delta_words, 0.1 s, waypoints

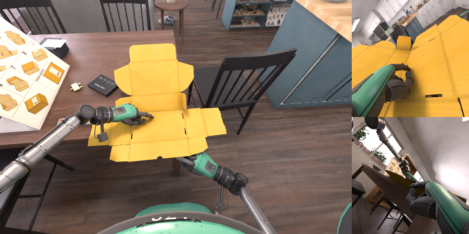R 27 629 220, -74 54 39, -48 -84 25, 0, tips 33 78 95, 29 110 122, 6 40 64, -10 38 59, -22 37 55. L -161 584 374, 25 96 14, -82 29 -50, 0, tips 33 -78 95, 29 -113 120, 5 -40 64, -10 -38 58, -22 -38 54. Base. Head -4 50. Camera 1323, 0 82 57, 100 0 0

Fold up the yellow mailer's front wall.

R right 1 up 52 away 17 tipnear 3 cw 5 tipright 6 open 1t500500500i500501499m500500500r500499501l501500500 L left 9 down 18 near 2 tipnear 2 ccw 1 tipleft 4t500500500i493535506m500500500r500501501l500500500 B500500500 E495496
